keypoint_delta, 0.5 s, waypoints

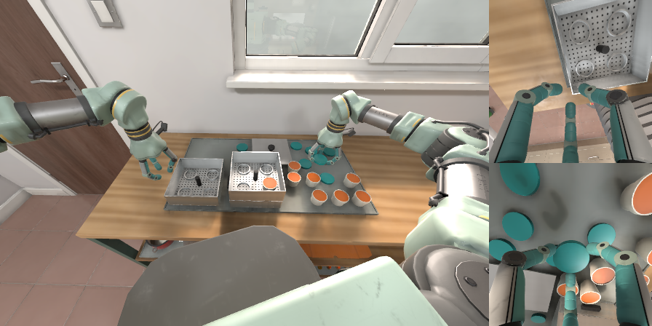R 329 496 500, 0 100 0, -29 0 -96, 55, tips 0 -34 146, 31 18 146, -32 19 146. L -278 417 358, 0 100 0, 96 0 29, 30, tips 0 23 147, 20 -12 147, -20 -11 146. Base. Camera 1296, 0 73 69, 100 0 0

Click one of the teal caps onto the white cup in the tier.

R432468457526500465474500534t500505499i494496499m505497499 L500500500505500501496500498i500500500m500500500 B500500500
